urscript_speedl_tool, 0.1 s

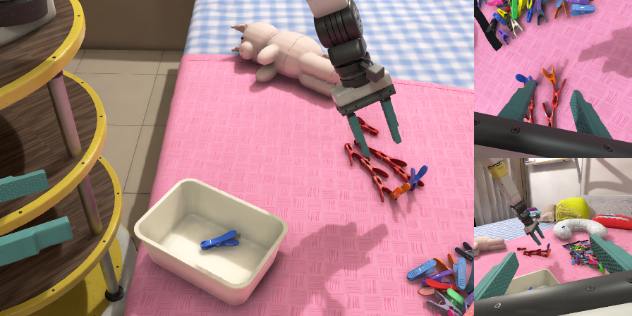R -218 418 393, 86 7 50, 50 -22 -84, 110. L 294 654 788, 41 87 -27, -91 36 -19, 56. Camera 1298, 0 66 75, 100 0 0

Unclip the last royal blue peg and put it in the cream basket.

speedl(in_tool([0.000, 0.000, -0.001, 0.00, 0.00, 0.00]), a=5) # right
rq_move(0) # right
speedl(in_tool([-0.056, -0.165, 0.109, 0.18, -0.07, 0.08]), a=5) # left
rq_move(122) # left
